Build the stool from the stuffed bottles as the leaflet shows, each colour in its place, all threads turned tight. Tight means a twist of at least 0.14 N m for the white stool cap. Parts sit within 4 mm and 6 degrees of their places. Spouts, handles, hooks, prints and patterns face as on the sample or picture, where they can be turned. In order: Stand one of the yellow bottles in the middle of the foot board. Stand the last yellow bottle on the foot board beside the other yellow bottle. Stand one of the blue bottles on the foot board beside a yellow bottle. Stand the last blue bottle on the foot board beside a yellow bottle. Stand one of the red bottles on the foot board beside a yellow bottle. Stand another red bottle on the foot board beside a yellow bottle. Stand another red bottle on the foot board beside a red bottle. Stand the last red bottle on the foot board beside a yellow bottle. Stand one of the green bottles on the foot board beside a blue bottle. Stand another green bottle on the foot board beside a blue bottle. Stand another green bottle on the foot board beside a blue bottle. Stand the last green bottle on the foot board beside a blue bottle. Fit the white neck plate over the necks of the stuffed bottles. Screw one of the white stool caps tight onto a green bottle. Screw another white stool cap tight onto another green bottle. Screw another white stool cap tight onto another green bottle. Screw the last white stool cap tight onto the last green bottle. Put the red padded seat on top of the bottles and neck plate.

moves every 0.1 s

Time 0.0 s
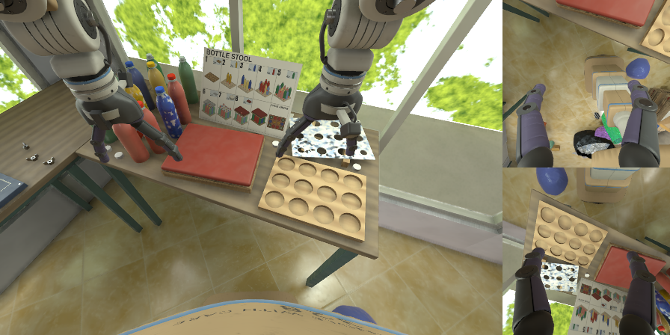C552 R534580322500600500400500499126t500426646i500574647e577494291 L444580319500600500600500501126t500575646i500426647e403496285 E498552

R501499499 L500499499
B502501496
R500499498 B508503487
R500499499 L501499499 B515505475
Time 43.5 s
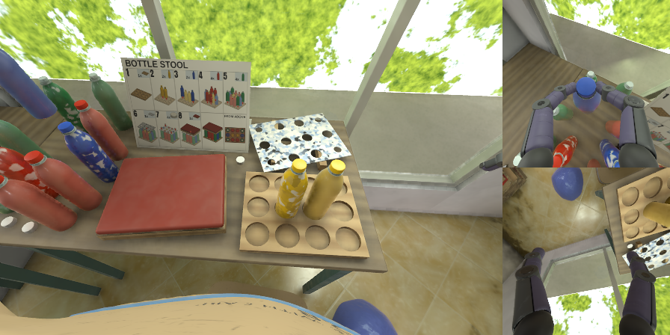C553 R612565290507599513411500545126t500426646i500574647e628495232 L345545380466564569589500545024t500521646i500480646e371515280 E509553

L529454490499507499500
L532456490500507499500
L535465489500507500500e507481496
L539473488500509500500
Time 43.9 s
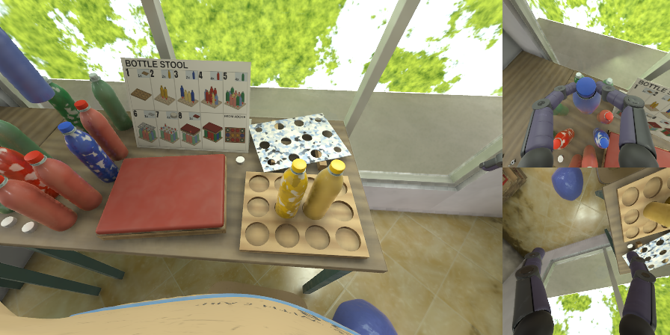C553 R612565290507599513411500545126t500426646i500574647e628495232 L360529376474564572594500534024t500521646i500480646e374507278 E509553

L544481486500511500500
L547490485499512500500
L550494485499512500500
L552497484500513499500e499495493
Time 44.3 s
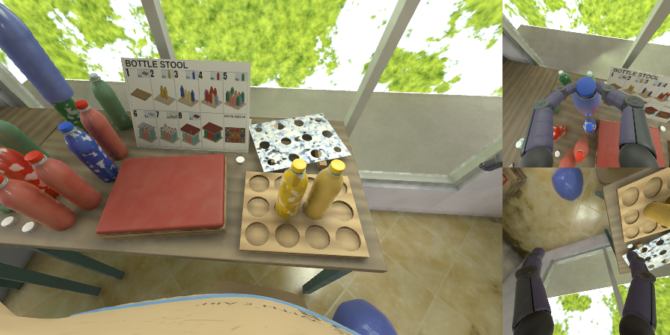C553 R612565290507599513411500545126t500426646i500574647e628495232 L380525370486564576598501518024t500521646i500480646e373505275 E509553

L553499484500513499500e499495493
L552499483499513499500e501496498
L552499484499513499500e503495501
L553499485500513499500e504495502
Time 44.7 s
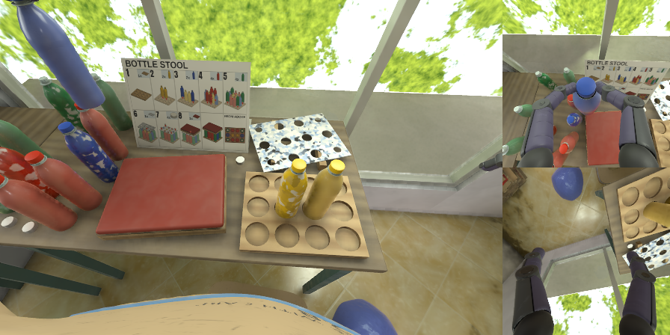C553 R612565290507599513411500545126t500426646i500574647e628495232 L400526364499564577600501501024t500521646i500480646e373503273 E509553

L553498484500513499500e506493503
L552498484499513499500e507492504
L553498484499514499500e509490505
L551499485500514499500
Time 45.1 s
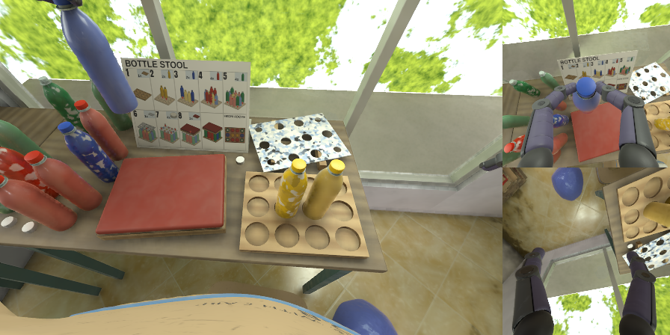C553 R612565290507599513411500545126t500426646i500574647e627495232 L426525356515564575598501480024t500521646i500480646e375499274 E509553

L552499484500513500500
L551498484499513500500
L553498484499513499500
L551499485500513499500
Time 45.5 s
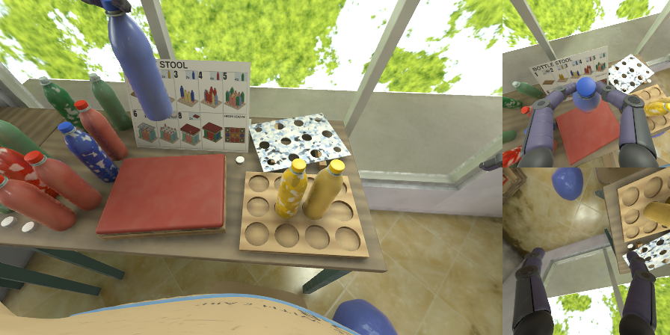C553 R612565290507599513411500545126t500426646i500574647e627495232 L449526349529564571592501462024t500521646i500480646e381494278 E509553

L550499485500513499500e517489509
L551498484500513499500e519489511
L551498484500513499500
L550498485500513499500
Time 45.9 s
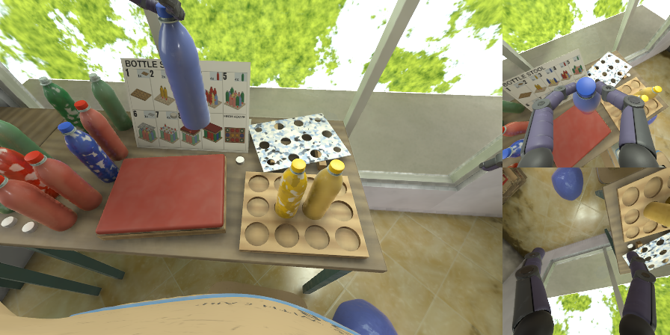C553 R612565290507599513411500545126t500426646i500574647e627495232 L472526342542564564583500445024t500521646i500480646e390489283 E509553

L550498485500513499500
L550498485500513500500
L549498485500513500500
L550498485500513499500
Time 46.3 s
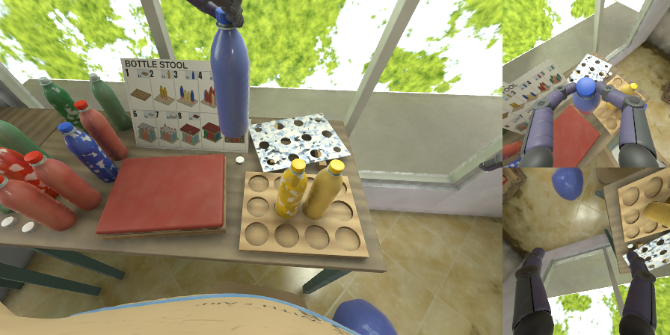C553 R612565290507599513411500545126t500426646i500574647e627495232 L494526336553565554571500430024t500521646i500480646e402486288 E509553

L550498484500513499500e531495511
L549498485500513499500e532495509
L549498485500513499500
L549498485501513499500
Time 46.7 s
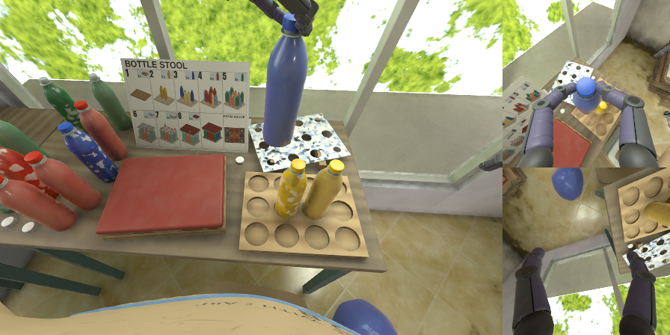C553 R612565290507599513411500545126t500426646i500574647e627495232 L517526329563565543556500417024t500521646i500480646e416483292 E509553

L549499485501512499500
L548498485500512499500
L549498485500513499500
L548498486500512499500
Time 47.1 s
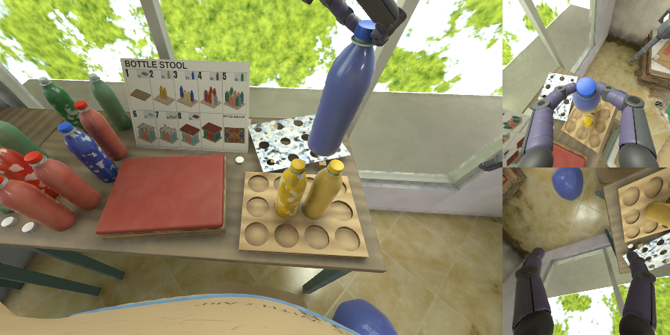C553 R612565290507599513411500545126t500426646i500574647e627495232 L540526322570565530540500408024t500521646i500480646e433484295 E509553

L548498486500512499500e541503497
L547500486501513499500e541505495
L540506488501512499500
L533515490500510499500
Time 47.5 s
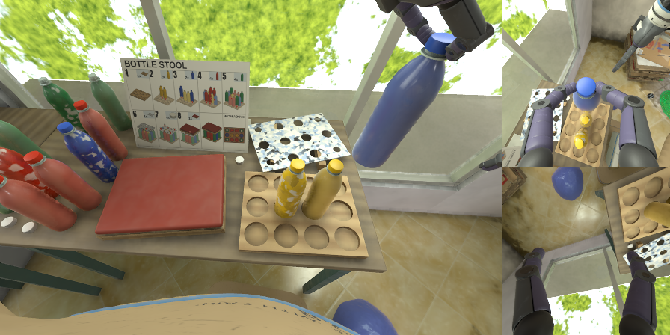C553 R611565290507599513411500545126t500426646i500574647e627495232 L560528316574565517522500403024t500521646i500480646e450487293 E509553

L522525493500506499500
L513535495
L505543496
L500549498
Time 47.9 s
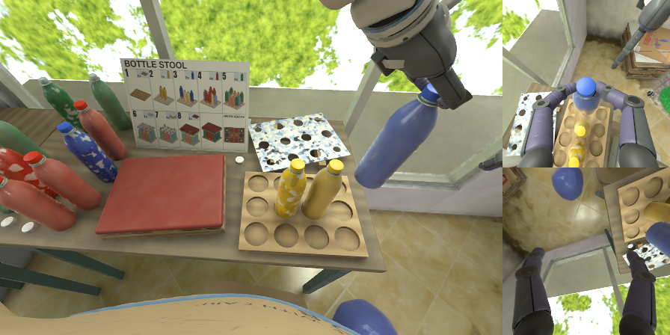C553 R611565290507599513411500545126t500426646i500574647e626494232 L566545314575564514519500402024t500521646i500480646e457495297 E509553

L498551499
L498553499
L498550499
L498548498
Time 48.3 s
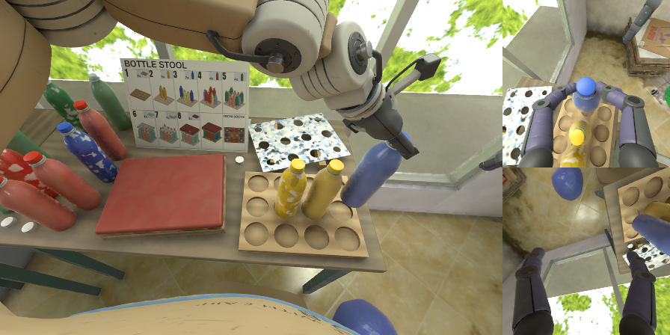C553 R611565290507599513411500545126t500426646i500574647e627495232 L566569315575564514519500402024t500521646i500480646e458507304 E509553

L498540498
L497532499
L498521499
L498511499
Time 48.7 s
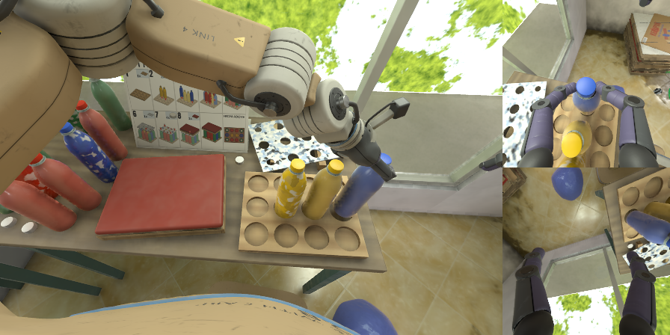C553 R611565290507599513411500545126t500426646i500574647e627495232 L566582314575564514519500402024t500521646i500480646e460516306 E509553

L498504499
hold
hold
hold
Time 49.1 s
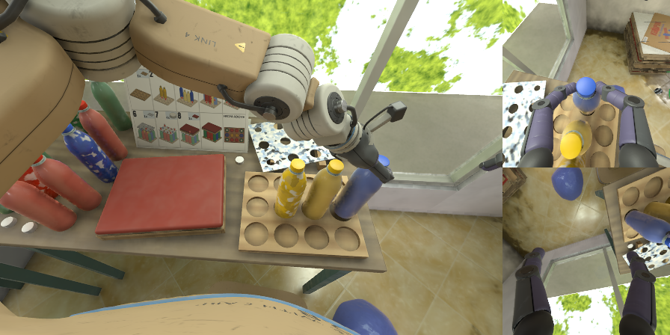C553 R611565290507599513411500545126t500426646i500574647e627495232 L566583314575564514519500402024t500521646i500480646e460517307 E509553

L498498499
L497498499
L496498499
hold
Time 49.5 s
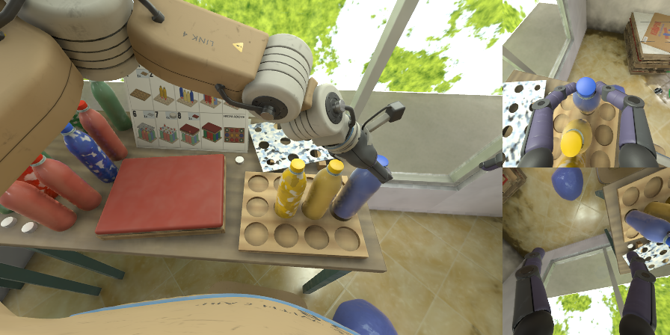C553 R611565290507599513411500545126t500426646i500574647e627494232 L565583314575564514519500402024t500521646i500480646e460516307 E509553

hold
L498500499
L498503499
L498505499
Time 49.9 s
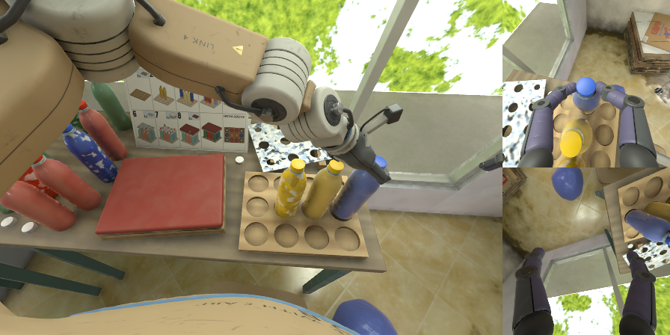C553 R611565290507599513411500545126t500426646i500574647e627495232 L565584315575564515519500402024t500521646i500480646e460517307 E509553

L498505499
L498505498
L498505499
L499504499
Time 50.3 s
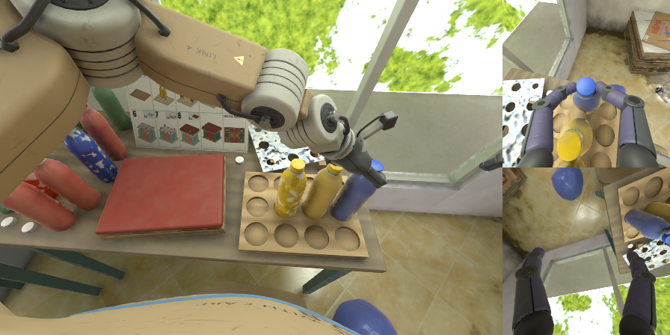C553 R611565290507599513411500545126t500426646i500574647e627495232 L565588315575564514519500402024t500521646i500480646e460519308 E509553

L499503499
L498502499
hold
hold
Lt500489496i500516495
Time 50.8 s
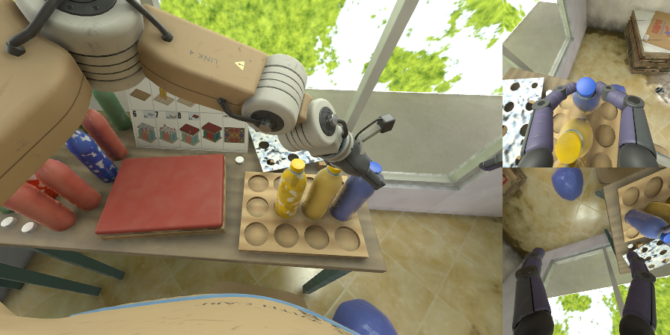C553 R611565290507599513411500545126t500426646i500574647e627495232 L565589315575564514519500402024t500521646i500480646e460520308 E509553

L499498499t500496499i500505499
Lt500501500i500499500
Lt500503500i500497500
Lt500505500i500496500
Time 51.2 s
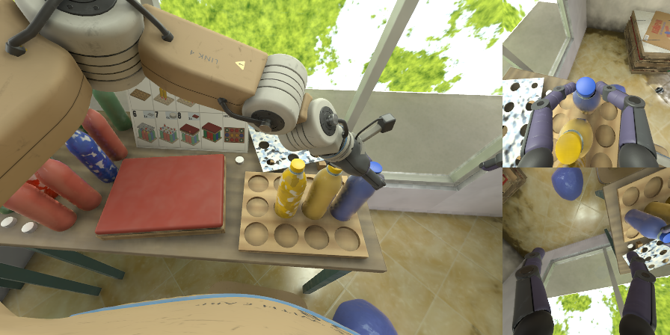C553 R611565290507599513411500545126t500426646i500574647e627495232 L565589315575564514519500402029t500523646i500477647e460520308 E509553

Lt500507500i500494500
Lt500505500i500496500
Lt500502500
L498498499t500504500i500496500
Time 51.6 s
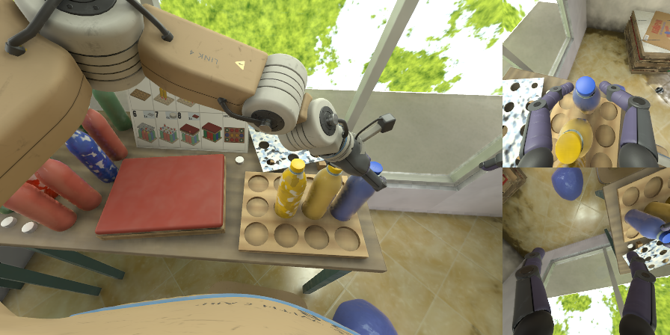C553 R611565290507599513411500545126t500426646i500574647e627495232 L565589315575564514519500402040t500529646i500472647e460520308 E509553

L497492498
L494486498
L483482500499498502500
L471481503497495503500
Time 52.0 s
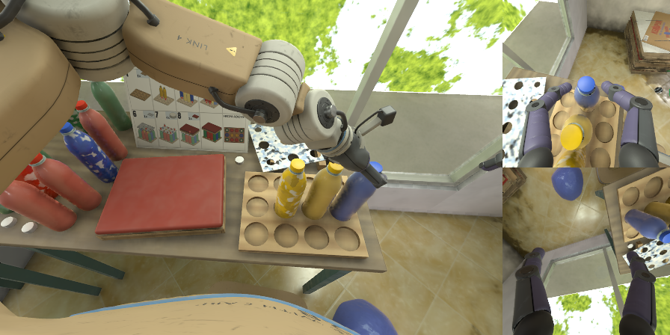C553 R611565290507599513411500545126t500426646i500574647e626495232 L561584315574565515520499402046t500532646i500469647e457516308 E509553

L459487506495492504500
L450493508494489505500
L447496508493488505500
L447496508493488505500
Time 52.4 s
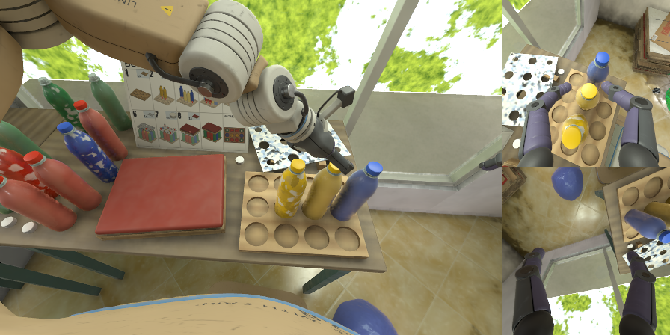C553 R611565290507599513411500545126t500426646i500574647e627495232 L541580318568571520535493407047t500532646i500469647e443509310 E509553

L446496509493488505500e466485497
L447497509494488506500e467485495
L447497508494487505500
L446497508494487505500
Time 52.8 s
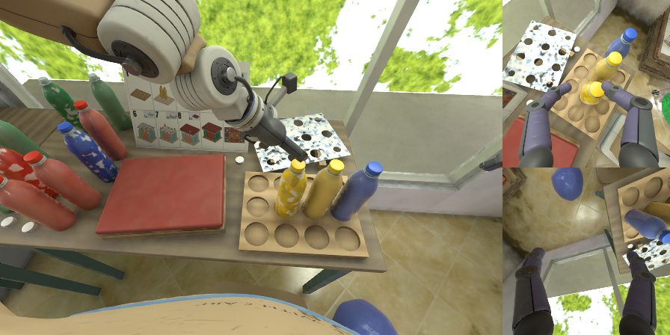C553 R612565290507599513411500545126t500426646i500574647e627495232 L518579323558577525553488416047t500532646i500469647e427503308 E509553

L445497509495487505500
L445497510495486505500
L446497509495486505500e468493487
L447497509496486505500e469493486
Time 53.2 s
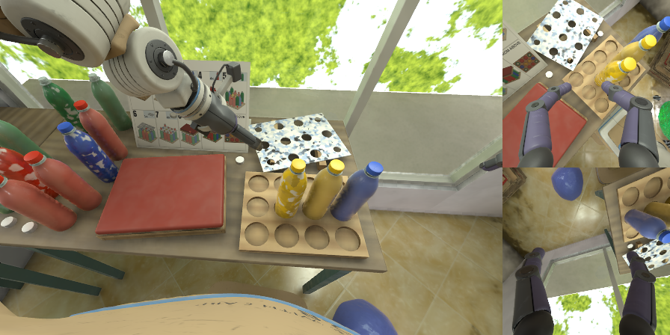C553 R612565290507599513411500545126t500426646i500574647e627495232 L495578328548583530569486429047t500532646i500469647e410500304 E509553

L447497509496486505500e469497486
L447498509496487504500e469501485
L446498509497486504500e470501483
L447498509497486504500e473502483
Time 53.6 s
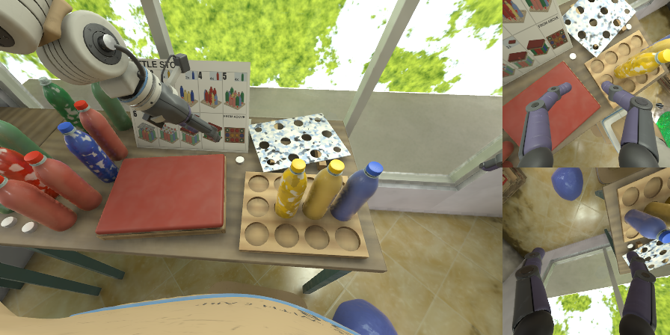C553 R612565290507599513411500545126t500426646i500574647e627495232 L472578333536587534583487446047t500532646i500469647e396500297 E509553

L447499508498486504500
L447499509498486504500
L447500509498485504500
L447500509499485504500
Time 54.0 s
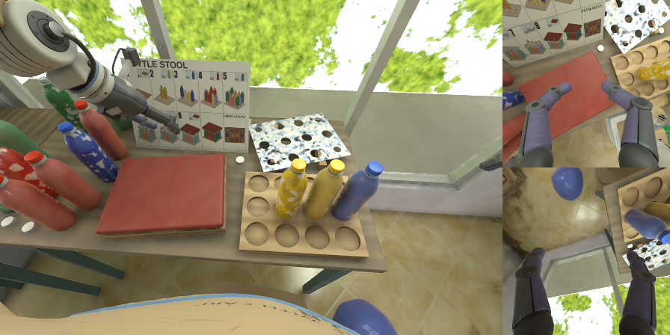C553 R612565290507599513411500545126t500426646i500574647e627495232 L449578337524589538593490465047t500532646i500469647e384503289 E509553

L447500509499485504500e480508484
L448500509500486504500e483508485
L447500509500486504500e484510486
L448501509500485503500e486510487
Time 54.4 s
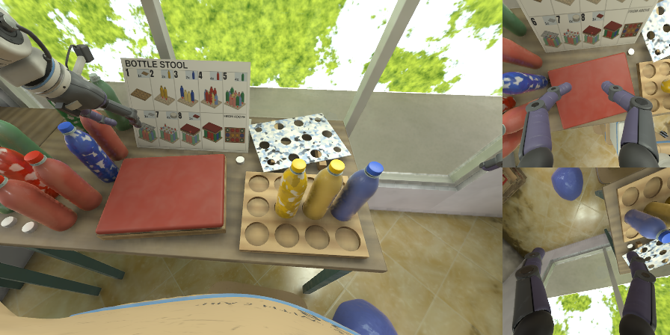C553 R612565290507599513411500545126t500426646i500574647e628495232 L425578342512591541599494486047t500532646i500469647e375508282 E509553

L448501509501485503500
L447500509502485504500
L448500509502486504500
L449500509502486503500
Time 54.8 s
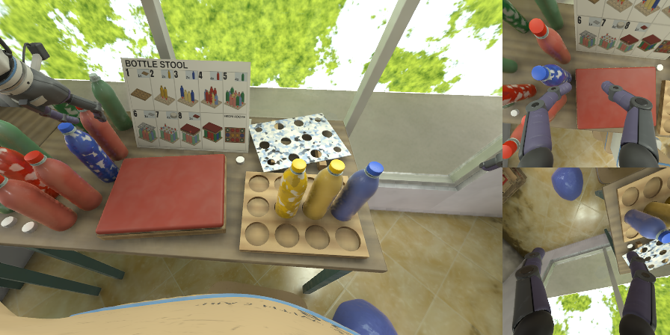C553 R612565290507599513411500545126t500426646i500574647e628495232 L402579347499590543600497508047t500532646i500469647e369515276 E509553

L452500508502486503500
L458500507502488503500
L469499505502492503500
L480499503502495502500
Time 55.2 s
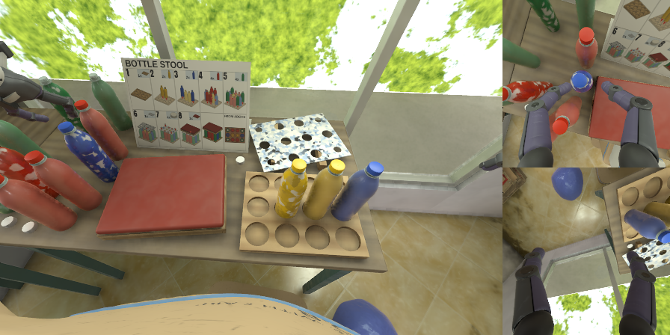C553 R612565290507599513411500545126t500426646i500574647e628495232 L384580350489589545597499524047t500532646i500469647e366519273 E509553

L492499501501497501500
L498498499
Le501495500
hold
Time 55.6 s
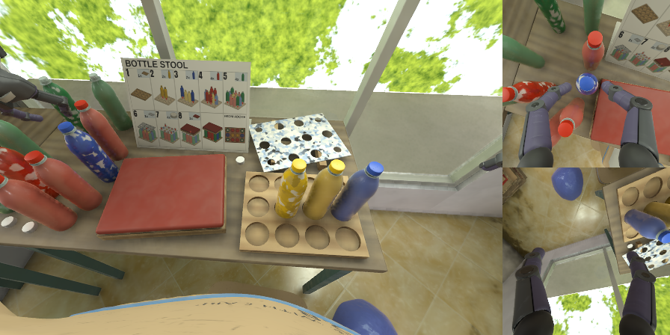C553 R612565290507599513411500545126t500426646i500574647e628495232 L381580351488589545596500527047t500532646i500469647e366519273 E509553

hold
L501504500
L501510501
L500516502
